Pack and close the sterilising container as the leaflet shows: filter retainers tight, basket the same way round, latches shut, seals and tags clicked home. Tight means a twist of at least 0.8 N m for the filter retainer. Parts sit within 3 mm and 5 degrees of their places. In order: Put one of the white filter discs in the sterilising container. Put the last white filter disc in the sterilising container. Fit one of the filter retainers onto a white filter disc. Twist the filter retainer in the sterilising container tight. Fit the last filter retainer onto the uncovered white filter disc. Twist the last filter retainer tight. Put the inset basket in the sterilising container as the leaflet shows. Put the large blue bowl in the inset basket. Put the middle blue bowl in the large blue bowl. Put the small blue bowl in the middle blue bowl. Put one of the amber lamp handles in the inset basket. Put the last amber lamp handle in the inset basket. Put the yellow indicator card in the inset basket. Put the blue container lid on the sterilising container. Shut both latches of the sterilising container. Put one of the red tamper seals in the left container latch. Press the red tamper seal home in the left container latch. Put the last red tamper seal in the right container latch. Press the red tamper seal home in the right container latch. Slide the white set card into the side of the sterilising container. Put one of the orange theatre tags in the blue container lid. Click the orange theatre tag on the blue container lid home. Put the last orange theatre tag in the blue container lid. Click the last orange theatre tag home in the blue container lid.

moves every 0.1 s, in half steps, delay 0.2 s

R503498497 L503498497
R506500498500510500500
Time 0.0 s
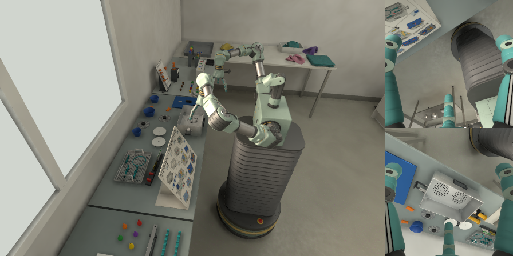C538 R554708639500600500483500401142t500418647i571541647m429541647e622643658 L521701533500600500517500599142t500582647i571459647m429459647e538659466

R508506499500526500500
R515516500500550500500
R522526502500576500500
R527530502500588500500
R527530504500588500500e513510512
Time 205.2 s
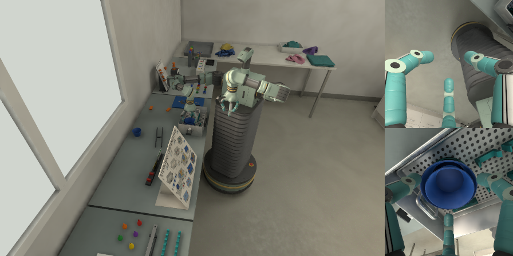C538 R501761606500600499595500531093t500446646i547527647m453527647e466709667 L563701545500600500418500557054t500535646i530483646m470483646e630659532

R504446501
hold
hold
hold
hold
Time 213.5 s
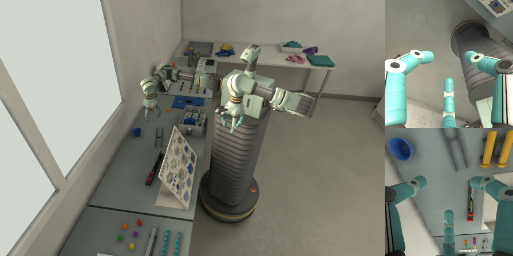C538 R432727563498600500564501423071t500455646i537521646m463522646e460674629 L553670467500600500417500556054t500535646i530483646m470483646e620628454

R409594557499558504500
R412590557497558503500
R418586554499552501500
R425576550500548503500
R442560538500536503500
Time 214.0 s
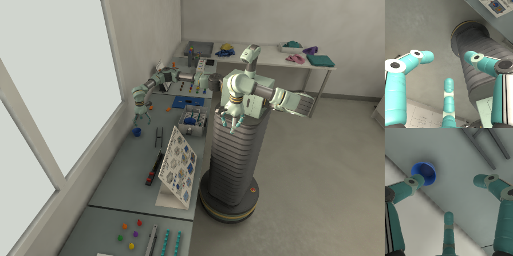C538 R412748576497600500525501403083t500450646i543525646m457525647e460678628 L553670466500600500417500556054t500535646i530483646m470483646e620628454

R461540526500526503500
R481520515500514503500
hold
hold
hold
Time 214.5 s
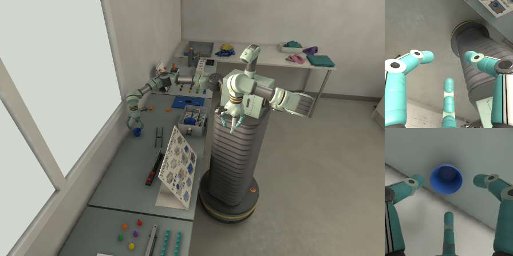C538 R399761584497600501499501400084t500450646i543525646m457525647e458683622 L552670466500600500417500556054t500535646i530483646m470483646e620628454

hold
hold
hold
R503494500
hold
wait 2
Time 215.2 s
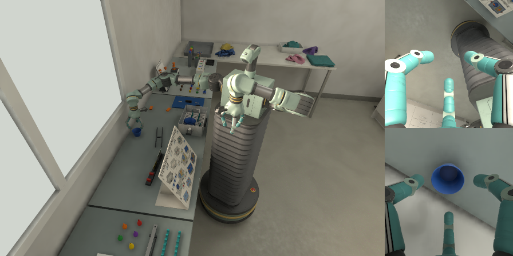C538 R399761584496600501498501400084t500450646i543525646m457525647e458683622 L553670466500600500417500556054t500535646i530483646m470483646e620628454

hold
R500518503
R497538506497502500500
R497550506
R500546503
R501540501
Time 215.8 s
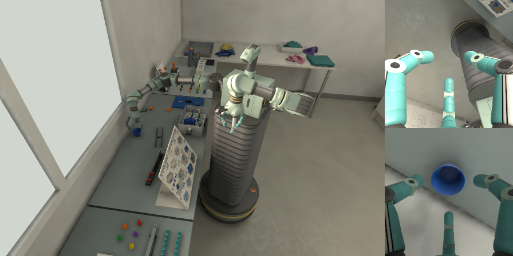C538 R399764584496600501498501400084t500450646i543525646m457525647e458685621 L553670466500600500417500556054t500535646i530483646m470483646e620628454

R503534500
R503522500
hold
hold
hold
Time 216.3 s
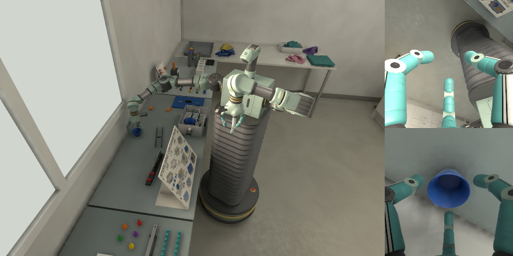C538 R398774584496600500498500400084t500450646i543525646m457525647e458689618 L553670466500600500417500556054t500535646i530483646m470483646e620628454

Rt500504500i496498500m504498500
Rt500512500i490494500m510494500
Rt500504500i495497500m505497500
Rt500502500i498499500m502499500
Rt500501500i499500500m501499500
Rt500506499i495497499m506497499
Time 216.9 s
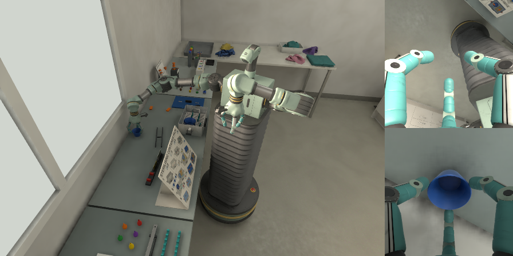C538 R398774584496600500498500400069t500457647i537521646m463521647e458689617 L553670466500600500417500556054t500535646i530483646m470483646e620628454

Rt500509499i490494499m510494498
Rt500501500i500499500m501500500
Rt500503499i496497499m504498499
Rt500507499i491495498m509495498
Rt500509498i488493497m511493497
hold
